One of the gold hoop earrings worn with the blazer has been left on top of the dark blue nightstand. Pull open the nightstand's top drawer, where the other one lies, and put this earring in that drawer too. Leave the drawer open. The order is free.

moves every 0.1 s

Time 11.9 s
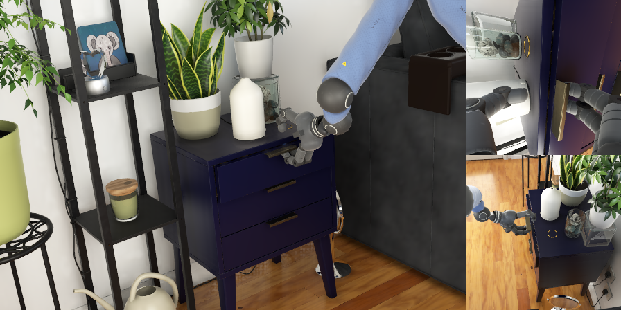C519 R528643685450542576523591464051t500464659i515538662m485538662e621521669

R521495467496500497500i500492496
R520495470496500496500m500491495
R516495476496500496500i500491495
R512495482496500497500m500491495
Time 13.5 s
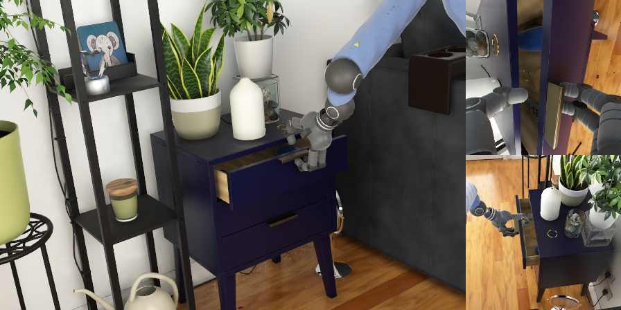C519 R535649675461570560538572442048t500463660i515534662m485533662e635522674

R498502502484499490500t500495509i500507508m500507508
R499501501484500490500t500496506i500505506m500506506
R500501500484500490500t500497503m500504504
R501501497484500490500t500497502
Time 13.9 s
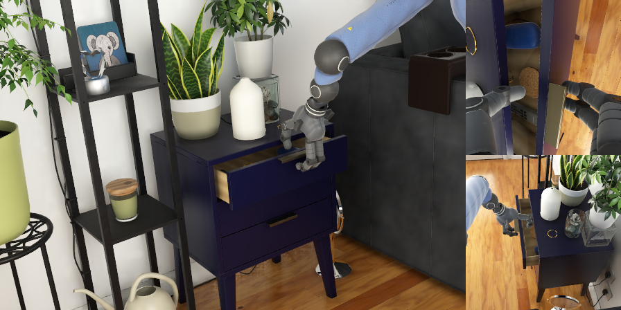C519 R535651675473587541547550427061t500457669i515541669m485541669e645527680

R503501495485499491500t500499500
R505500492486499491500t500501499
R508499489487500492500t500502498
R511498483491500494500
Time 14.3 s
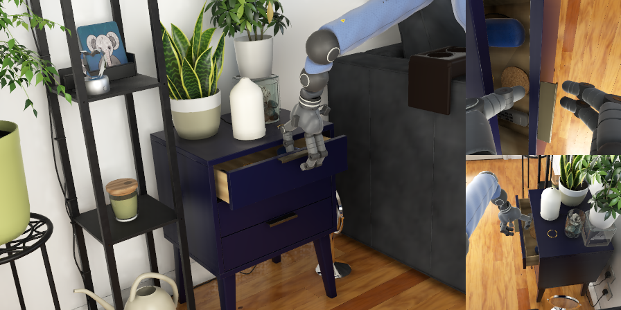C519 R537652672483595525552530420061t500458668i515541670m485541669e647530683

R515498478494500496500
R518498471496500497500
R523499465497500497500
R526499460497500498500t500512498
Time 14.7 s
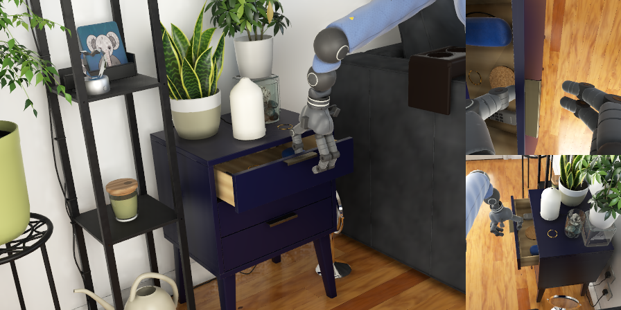C519 R545652659488598518553522418070t500448669i515541670m485541669e649528682

R526499460498500498500t500514498e506502502
R526499461498500498500t500516497e505501502
R525500463497500498500t500517497
R521500468t500517497
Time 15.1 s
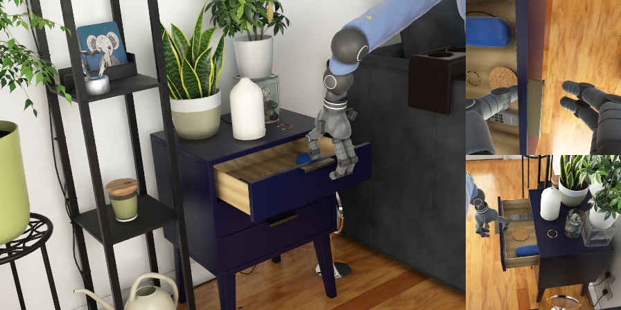C519 R555651644489598515554519418066t500453668i515541670m485541669e651527682

R516500476498500498500t500517497
R509500486t500515496
Rt500514496
Rt500512497
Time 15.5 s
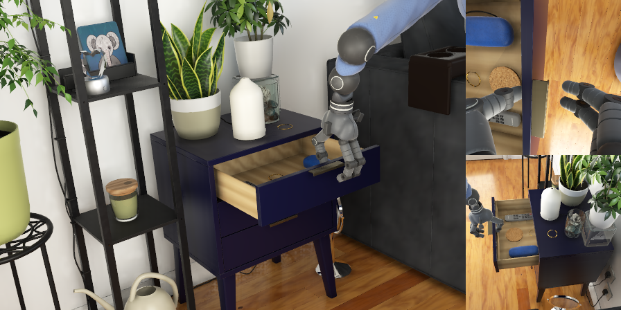C519 R558651640490598514554517418060t500458667i515541670m485541669e651526681

hold
R502500499t500511498
R499498503499500500500t500510498
R496494507498500499500
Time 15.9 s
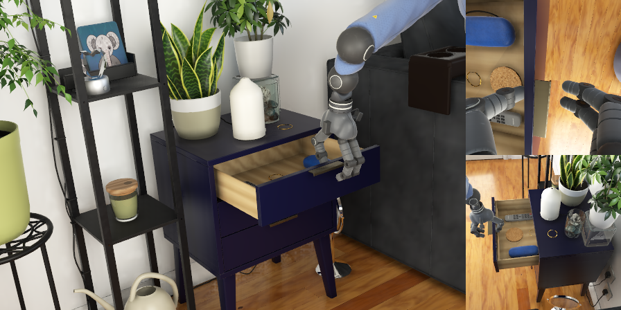C519 R557651641491599513554516418056t500463667i515541670m485541669e652526681

R497487506498500499500t500507499
R498478502498500499500t500503500
R500466500498500498500t500498501
R499459504497502498500t500496499i500496494m500495494e513484490
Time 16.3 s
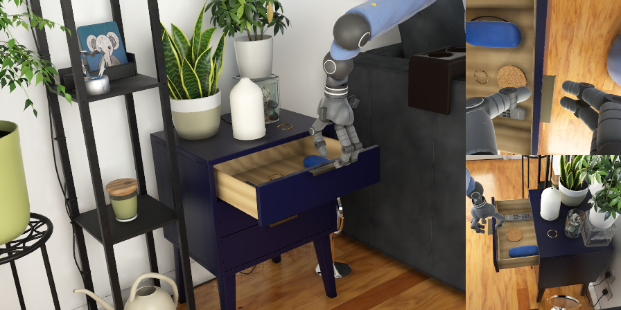C519 R556643643493599510555512417051t500467666i515541670m485541669e656524680

R494462516497506498500t500504492i500488491m500488491e512486491
R489470530497511498500i500489492m500488492e506484488
R485483541497514498500i500490495m500490496e500485488
R484492546498516499500t500502498i500493498m500494499e495494495
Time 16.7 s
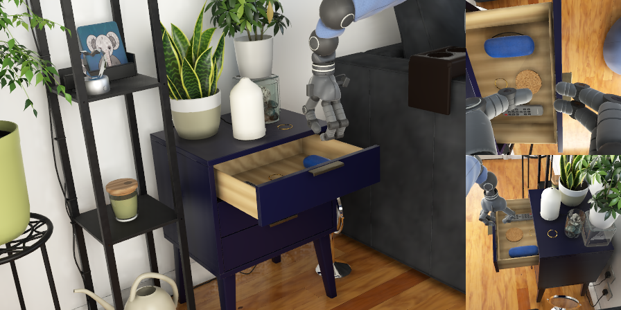C519 R551630656497600505540506409034t500471658i515528660m485527660e659517675

R484498548499517500500i500494500m500495500e491504503
R484499549499517500500t500502500i500495500m500495500
R484499548499517500500t500507501i500495500m500495500
R483499548499517500500t500505501i500496500m500496500
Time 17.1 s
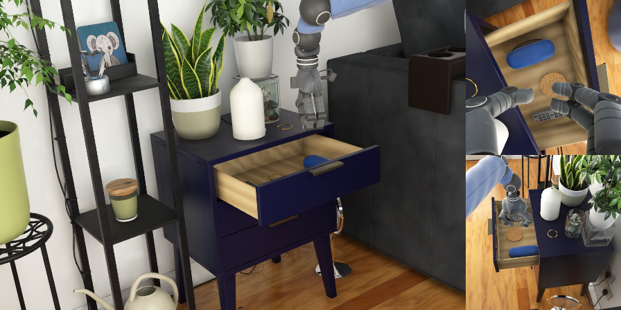C519 R544630677499600502516502401024t500475659i515521660m485522660e654518676

R484499547500517500500t500504500
R484498547500517500500t500499500i500499500m500499500
R483498547499517500500t500501499i500498499m500497499
R483499547499516500500t500502500i500499500m500499500
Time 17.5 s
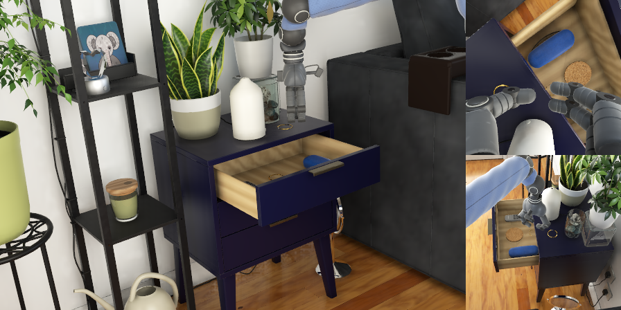C519 R537630697500600499491499400020t500477658i515519660m485519660e646521676

R484503542500513500500t500503499i500498499m500498499
R486508535501509500500t500502500i500501500m500501500
R489510523501505500500
R492510513
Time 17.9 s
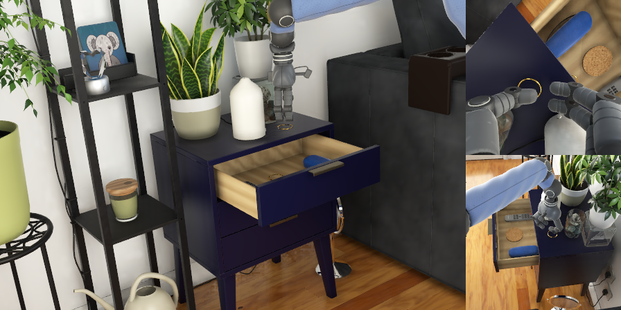C519 R532634710501600499480499402018t500479658i515519660m485519660e636524676

R496505505
hold
hold
hold
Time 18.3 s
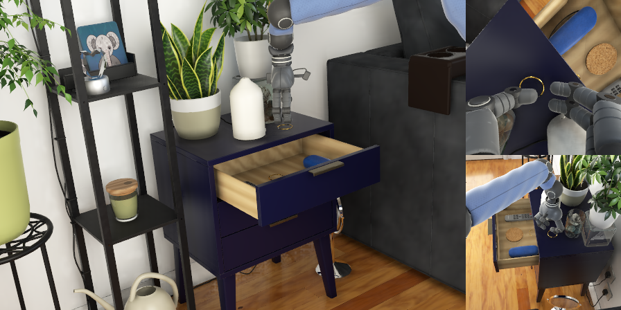C519 R531635712500600500479500402018t500479658i515520660m485519660e635525677

hold
hold
R500498499
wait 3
R500503500
R499508501
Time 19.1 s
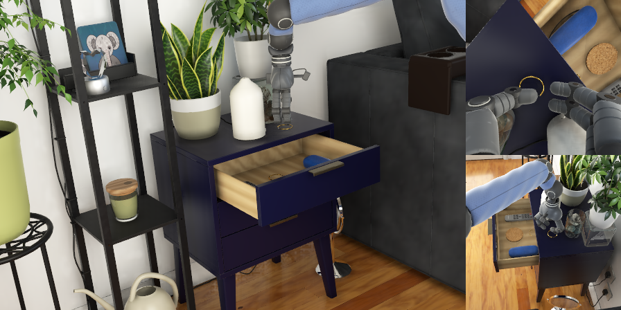C519 R531635712500600500480500402018t500479658i515520660m485520660e634525677

R498511502
R498510502
R500508500
R501507499t500504500i500496500m500496500
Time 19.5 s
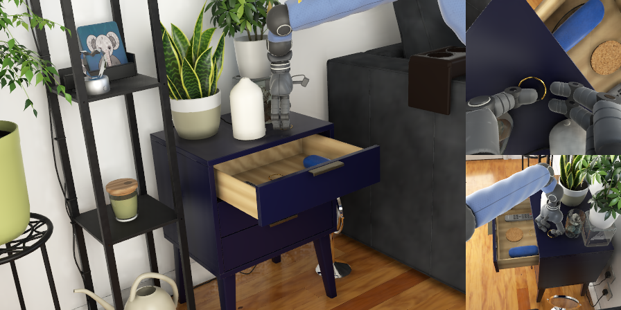C519 R530641713500600499480500402018t500479658i515520660m485520660e633528678

R501504499t500505500
Ri500495500m500495500
R500500499t500503500i500496500m500495500
Rt500503500i500496500m500495500
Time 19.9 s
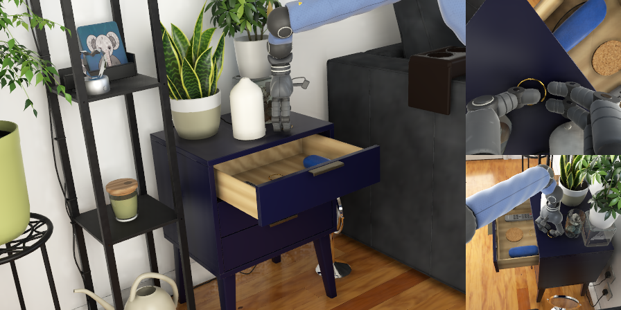C519 R530642713500600500480500402008t500484658i515515660m485514660e633528679

Ri500496501m500496501
Rt500503501i500496501m500496501
Rt500503501i500496501m500495501
R501500500t500504500i500495500m500496500
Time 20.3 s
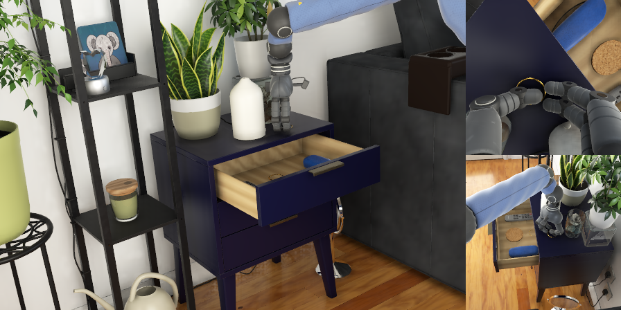C519 R530642712500600500480500402000t500487658i515510660m485509660e633528679

Rt500504500
Rt500500499i500499500
Rt500501499i500499499m500497499
Rt500503498i500497498m500496498
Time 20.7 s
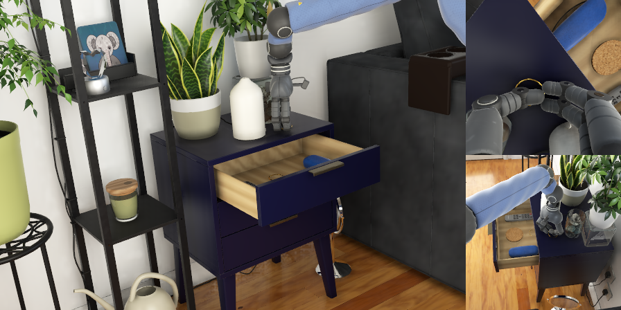C519 R530642713500600500480500402000t500490658i515507659m485507660e633528679

R501496500
R501492500
R502486498t500501500i500499500m500499500
R502483497
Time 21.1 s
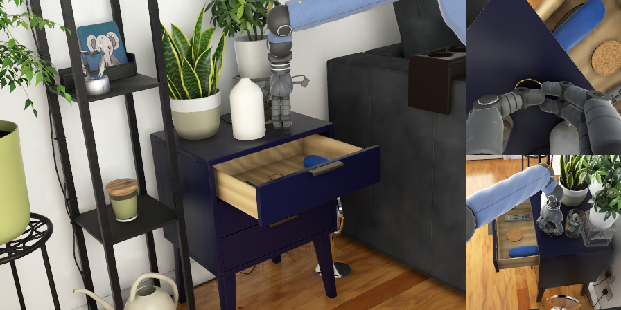C519 R530640713500600500479500402000t500491657i515506659m485505659e634527678

R503484495
R503487494
R503492496
hold
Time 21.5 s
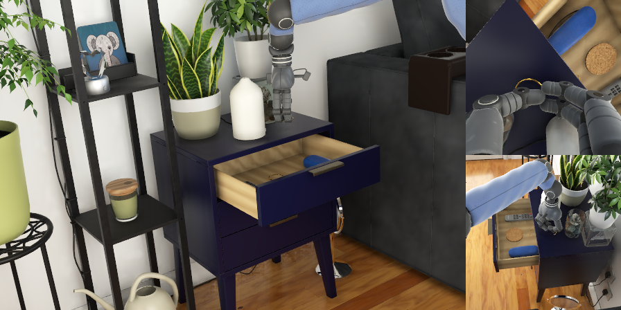C519 R531635711500600500480500402000t500491657i515506659m485505659e635525677

hold
R500498499
hold
hold
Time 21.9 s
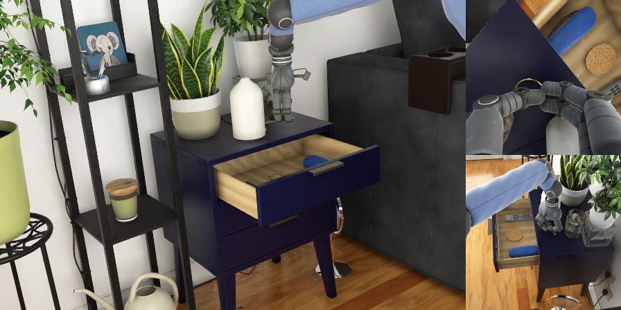C519 R531635711500600500480500402000t500491657i515506659m485505659e635525677

R502498492501503501500
R503498485501507502500
R505497477501511502500
R506497470502514503500
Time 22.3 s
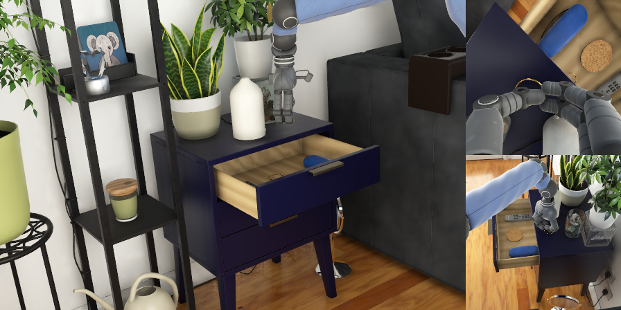C519 R532635707498600501473500404000t500491657i515506659m485505659e640525678

R506497465503516503500
R507497463502517503500
R506497463502518503500e512497500
R507498462502518504500e510492496
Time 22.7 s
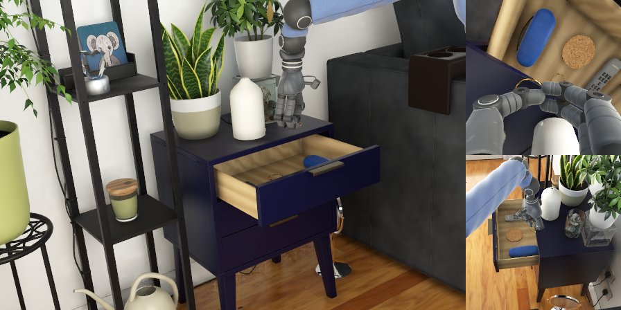C519 R534635693494600506451502413000t500491657i515506659m485505659e647525680

R506501464502518503500e506496498
R505507468502518503500
R501520477502517504500
R497531487502515504500
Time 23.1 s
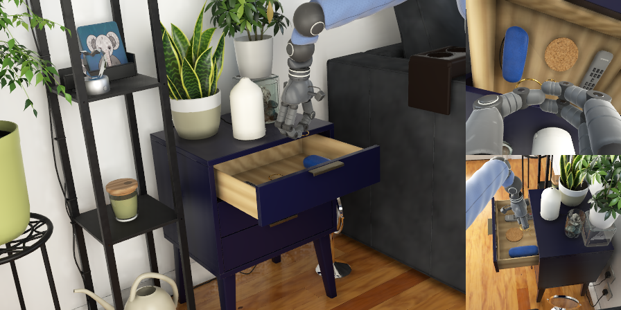C519 R536638678491599513428502431000t500491657i515506659m485505659e649525680

R493542500502512504500
R491545509502508503500
R491544514502506503500
R491541514502505503500
